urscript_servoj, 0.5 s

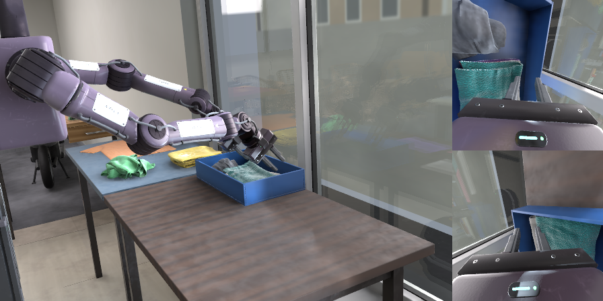R joints 50 -1 -31 41 -6 -48 -55, 789 -81 107, 66 1 -75, -75 0 -66, 31. L joints 83 6 -120 38 -33 -9 41, 789 115 106, 66 0 -75, 75 0 66, 31. Torso joints 788. Base. Camera -1 -1345 544, 42 87 -25, 89 -45 -8
servoj([0.8747, -0.0186, -0.5495, 0.7087, -0.1014, -0.8403, -0.9517]) # right
rq_move(184) # right
servoj([1.4401, 0.1024, -2.0873, 0.6690, -0.5734, -0.1608, 0.7176]) # left
rq_move(183) # left
set_torso([0.788])
set_base([0.000, 0.000, 0.0000])

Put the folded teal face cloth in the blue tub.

servoj([0.8491, -0.0007, -0.5156, 0.8251, -0.1484, -0.9556, -0.9407]) # right
rq_move(170) # right
servoj([1.5043, 0.1673, -2.0584, 0.7950, -0.6417, -0.1720, 0.7379]) # left
rq_move(169) # left
